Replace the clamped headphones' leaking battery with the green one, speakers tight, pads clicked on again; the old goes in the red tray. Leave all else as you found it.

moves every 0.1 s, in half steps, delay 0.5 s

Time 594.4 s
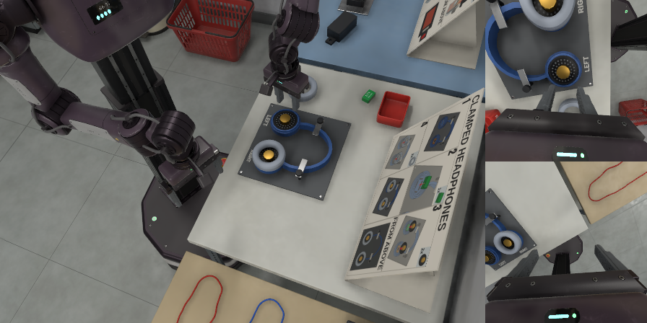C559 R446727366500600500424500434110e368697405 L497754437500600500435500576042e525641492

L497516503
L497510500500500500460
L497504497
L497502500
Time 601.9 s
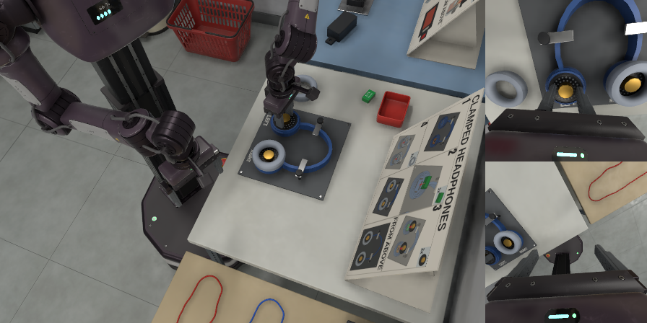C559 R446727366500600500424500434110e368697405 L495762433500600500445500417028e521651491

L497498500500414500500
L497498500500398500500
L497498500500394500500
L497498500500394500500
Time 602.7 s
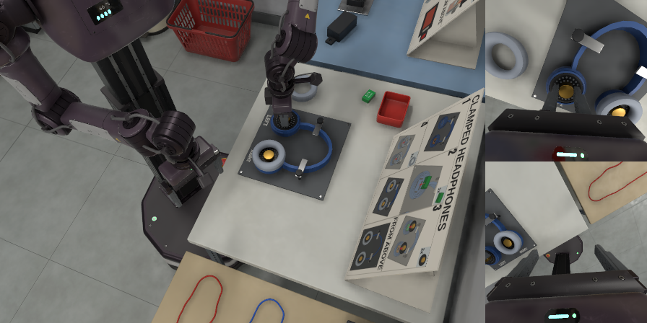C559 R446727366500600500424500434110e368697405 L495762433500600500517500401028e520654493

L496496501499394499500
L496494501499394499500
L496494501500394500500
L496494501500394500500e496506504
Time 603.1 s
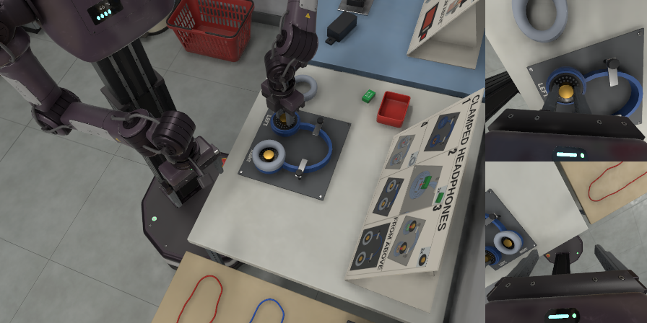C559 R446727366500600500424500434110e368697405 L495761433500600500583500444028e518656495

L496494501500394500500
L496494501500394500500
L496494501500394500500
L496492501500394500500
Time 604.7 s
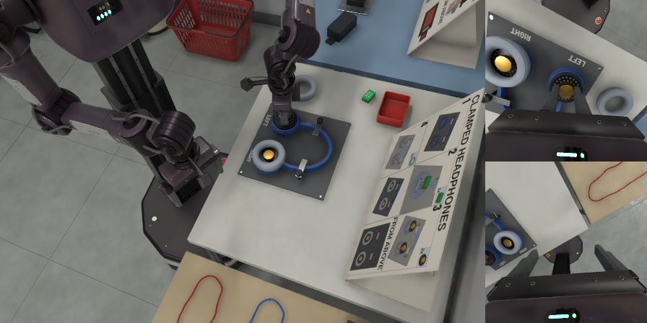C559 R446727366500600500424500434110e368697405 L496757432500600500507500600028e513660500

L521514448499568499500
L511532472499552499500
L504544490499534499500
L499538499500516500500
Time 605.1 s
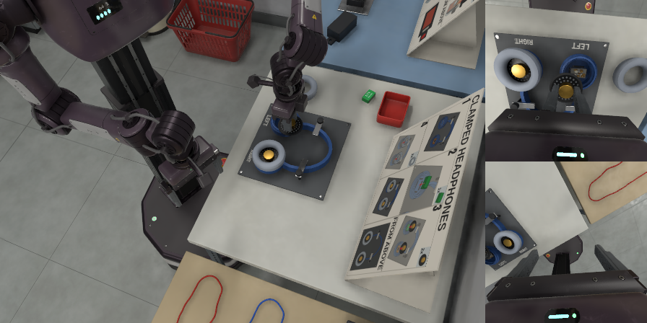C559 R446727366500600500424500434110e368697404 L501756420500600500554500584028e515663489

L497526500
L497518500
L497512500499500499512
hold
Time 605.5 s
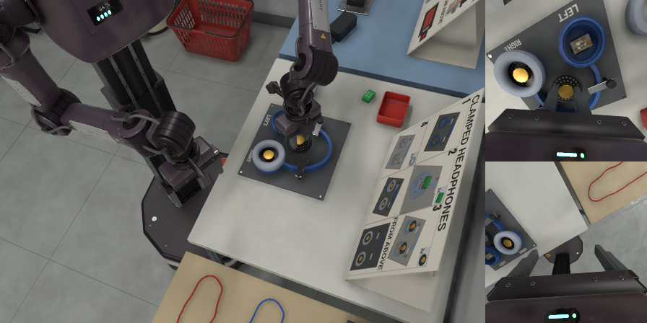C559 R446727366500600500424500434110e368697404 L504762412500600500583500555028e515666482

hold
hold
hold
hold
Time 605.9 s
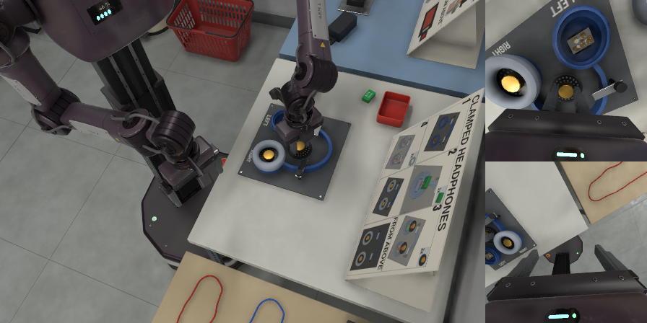C559 R446727366500600500424500434110e368697405 L504767412500600500584500554028e514667481

L497498500
hold
hold
L497480500500508500500
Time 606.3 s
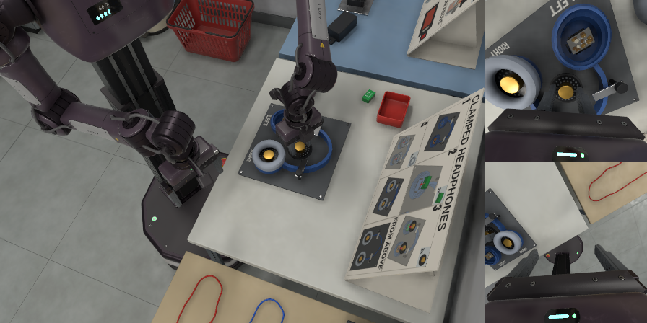C559 R446727366500600500424500434110e368697404 L504768412500600500584500554040e514667481

L499462501500518500500
L494456509500530500500e518474504
L487458521501542499490
L480470542501558499500
L470486561500572500500
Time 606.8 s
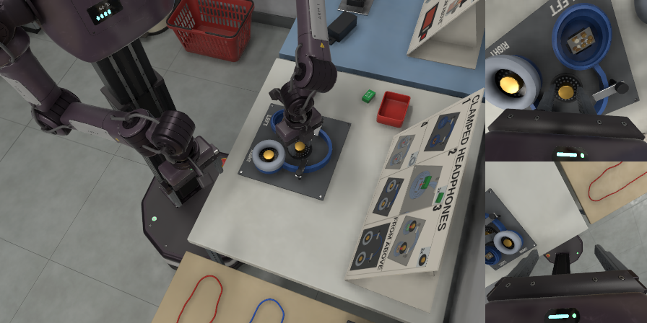C559 R446727366500600500424500434110e368697405 L504766412500600500586500551040e514667481

L466496568500576500500
L468500567500572500500
L475500551500556500500
L485498533500538500500
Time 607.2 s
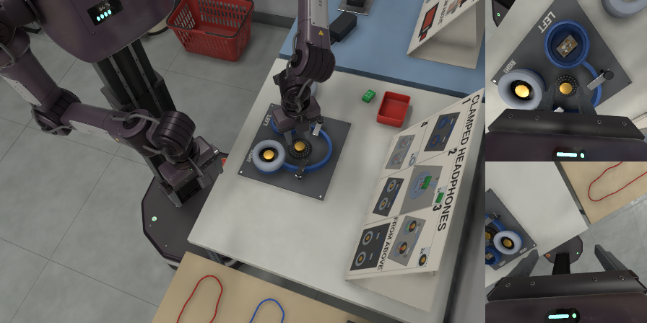C559 R446727366500600500424500434110e368697404 L502758417501600500598499521040e518661485

L492498514501518501500
L496500504
L497500500500500500500
hold
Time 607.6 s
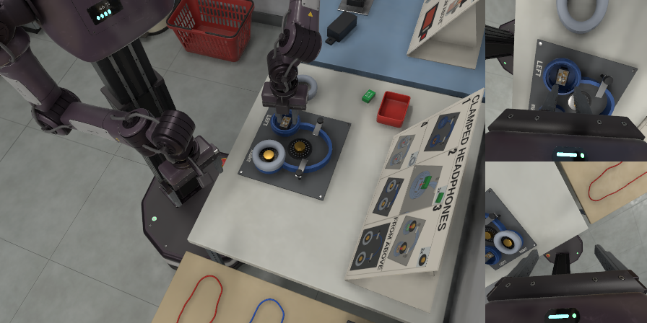C559 R446727366500600500424500434110e368697405 L496757432500600499594499466030e518655495

L496502501
L499516501
L497532500
L496532499
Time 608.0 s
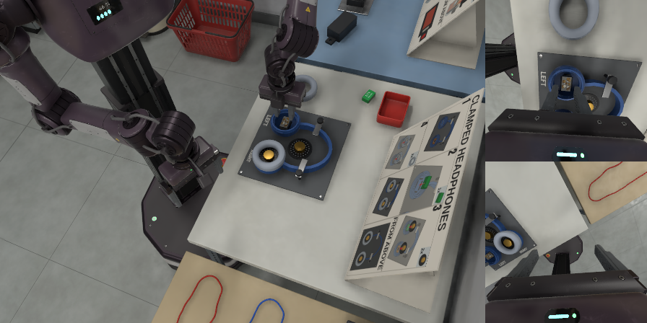C559 R446727366500600500424500434110e368697404 L495757433500600500592500462030e518654496

L499524499
L500516500
L497510500
L496504501
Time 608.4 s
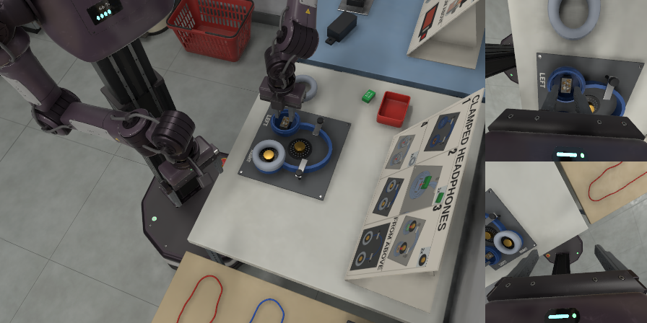C559 R446727366500600500424500434110e368697404 L495761433500600500592500462030e518656496

hold
hold
L499498499500500500487
L499500499
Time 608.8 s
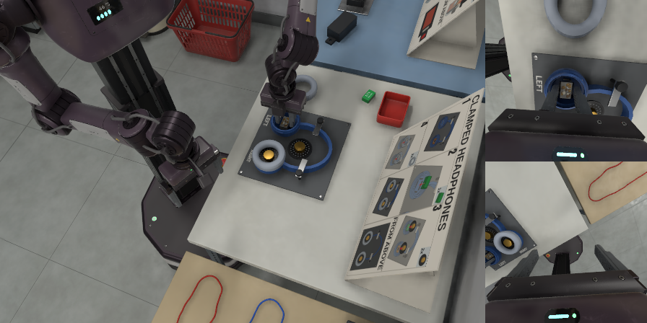C559 R446727366500600500424500434110e368697404 L495766433500600500593500462030e517658495

hold
hold
hold
hold
L499498501500500497493
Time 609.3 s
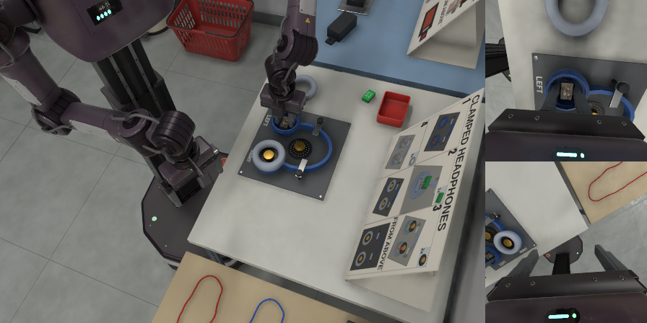C559 R446727366500600500424500434110e368697404 L495766433500600500592500462030e517658495

L499498501501500499493
L497500500500500500504
L497500500
hold
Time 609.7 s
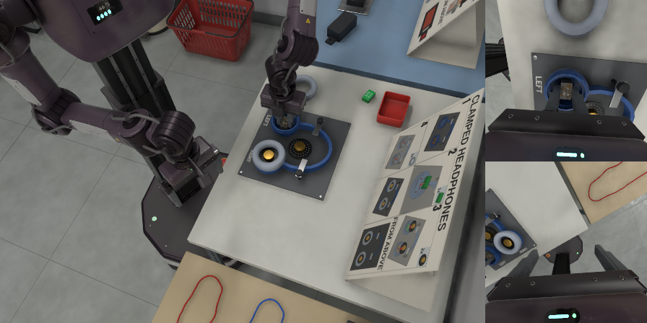C559 R446727366500600500424500434110e368697404 L495766433500600500592500462021e517658495

hold
hold
hold
hold
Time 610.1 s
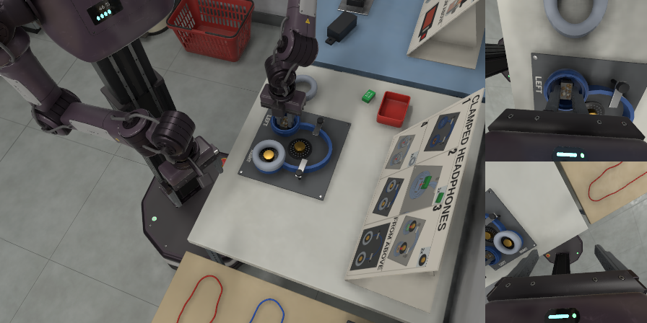C559 R446727366500600500424500434110e368697404 L495766433500600500592500462021e517658495

L497478500
L499454501
L506442500
L517444503500502500500
L542460503500506500500
L571482505500508500500
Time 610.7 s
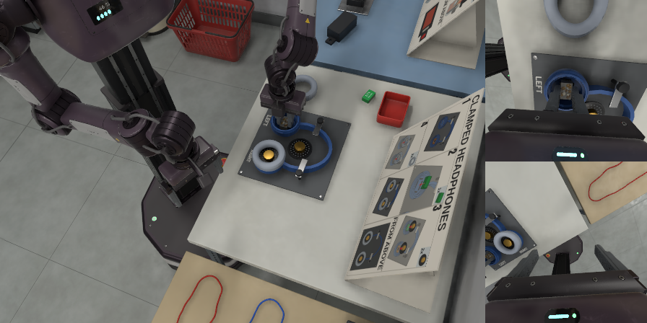C559 R446727366500600500424500434110e368697404 L495764433500600500592500462021e517657495

L598494507500510500500
L612498510500512500500
L617498510500512500500e510480496
L617498510501512499500e510486487
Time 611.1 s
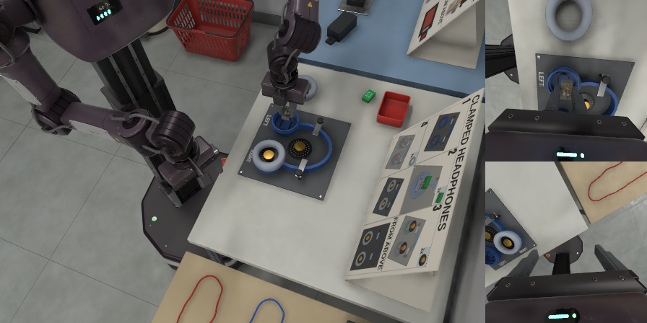C559 R446727366500600500424500434110e368697404 L500753433500600499592500460021e519651498

L617496510500514497500
L615498510499514499500
L615498510500512500500
L613496508501512499500
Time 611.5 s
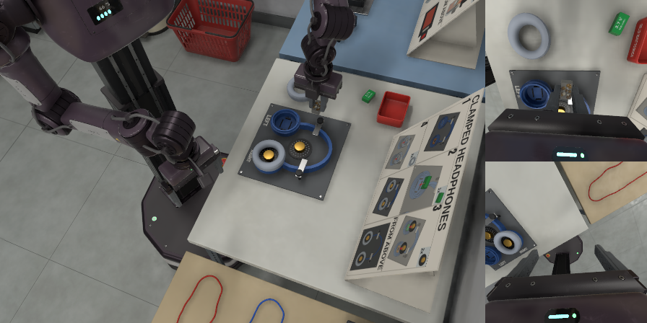C559 R446727366500600500424500434110e368697404 L524753435499600500588500452021e521646500

L596498508500510497500
L575502507500508497500
L545514506501506499500
L520520503
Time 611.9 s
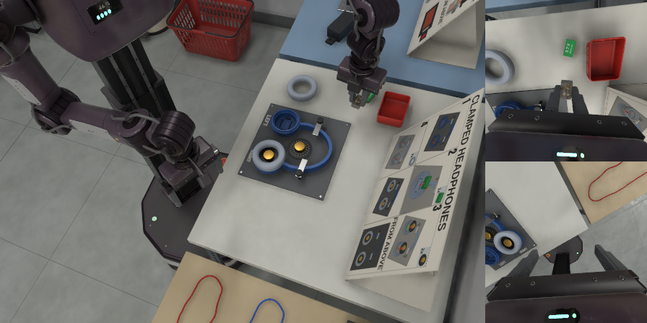C559 R446727366500600500424500434110e368696405 L551753437499600500583500444021e523646495

L504514501
L499504501499500499500
hold
hold
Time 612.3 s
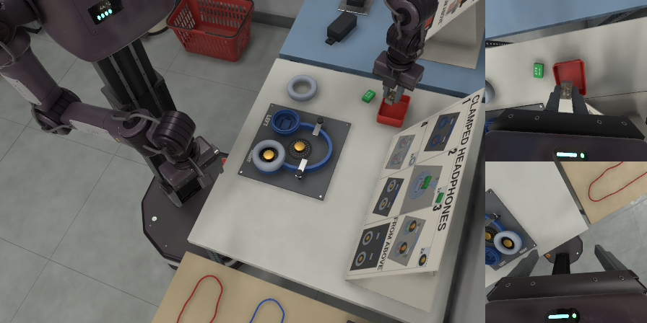C559 R446727366500600500424500434110e367696405 L569756439500600500578500438021e524648485

L494510497
L491522494
L490528496
L496528499
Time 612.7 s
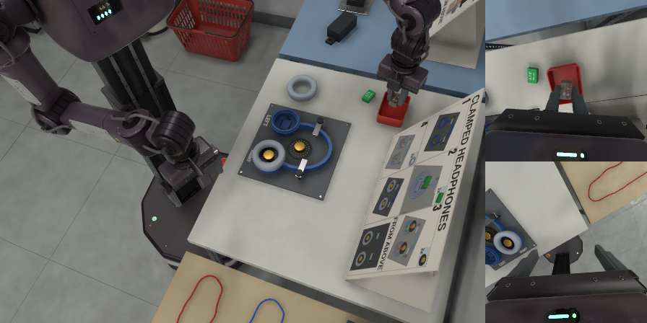C559 R446727366500600500424500434110e367696405 L570757439500600499578499438021e524649484

L497526500
L496522501
L496516501
L496510501500500500510
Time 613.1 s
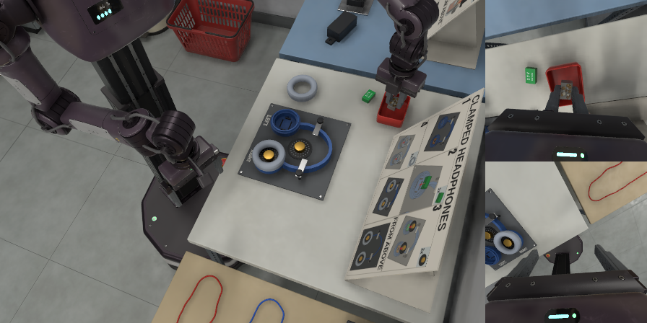C559 R446727366500600500424500434110e367696405 L569761438500600500578500438021e523652481

L497504500500500500508
hold
hold
hold
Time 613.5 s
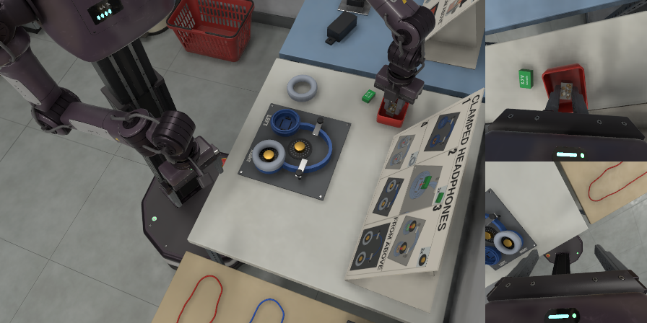C559 R446727366500600500424500434110e367696405 L569767438500600499578500438021e522655478

hold
hold
hold
hold
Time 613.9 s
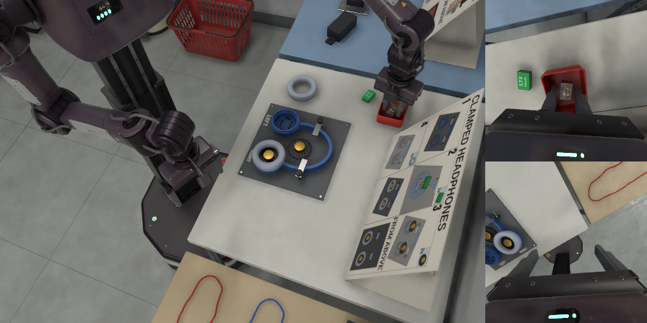C559 R446727366500600500424500434110e367696405 L569768438500600499578500438029e522655477

hold
L494496500
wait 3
L499480501
L496460501
L494450503
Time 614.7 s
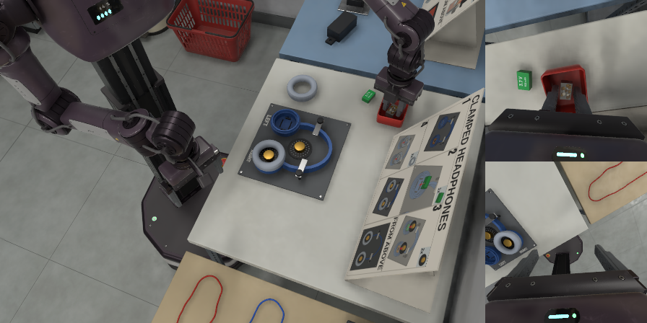C559 R446727366500600500424500434110e367696405 L569768438500600499578500438029e522655478

L490450507500502500509
L477464523500504500500
L463482537500504500500
L451496550500506500500
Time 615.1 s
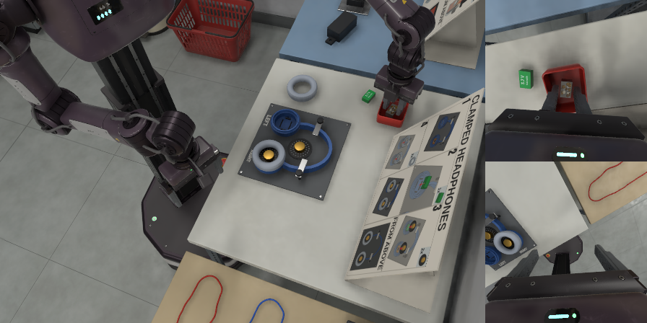C559 R446727366500600500424500434110e367696405 L569764438500600500578500438029e523653480

L445500555500508500500
L453500547500506500500
L468498530500504500500
L482498513
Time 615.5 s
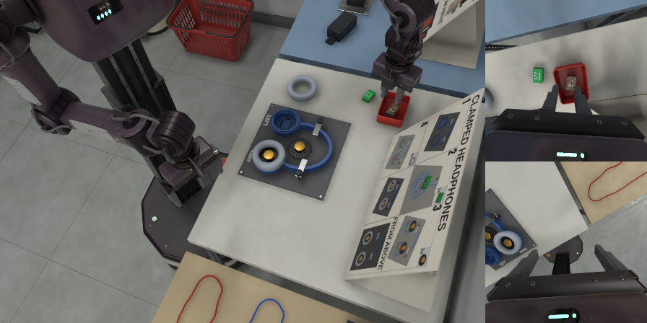C559 R446727366500600500424500434110e367696405 L563756444500600500577499436037e523648491

hold
L497498500
hold
L499500501
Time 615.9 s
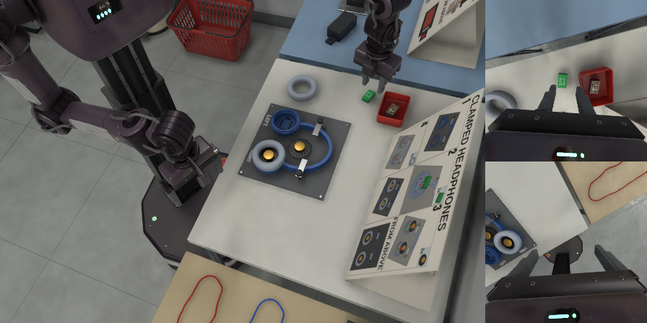C559 R446727366500600500424500434110e368696405 L555757452501600500574499433038e521643502

L499510501
L497522500500498500500e506510483
L499532499500496500500
L501536499
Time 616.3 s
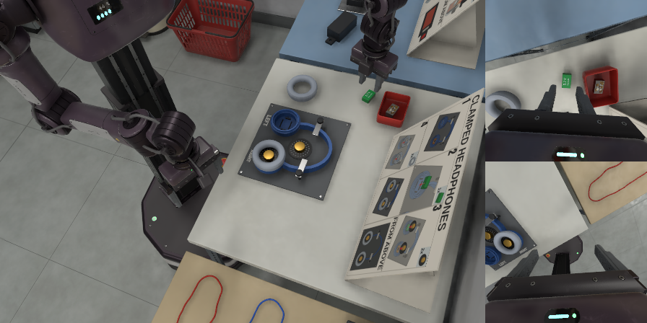C559 R446727366500600500424500434110e368696405 L555757453500600500574500433038e520643503

L497534500
L496524501
L496514501
L497508503
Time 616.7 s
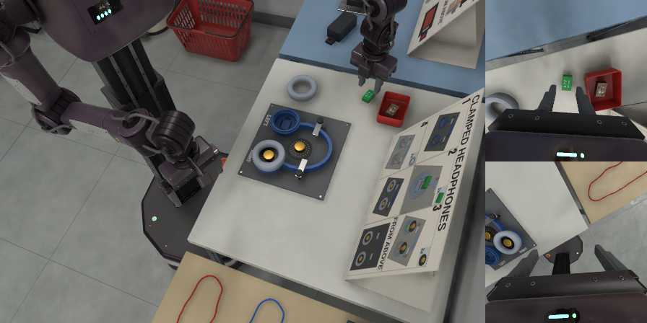C559 R446727366500600500425500434110e368697405 L555761453500600500575500434038e521645500

L497504500
hold
hold
L497496500500500500478
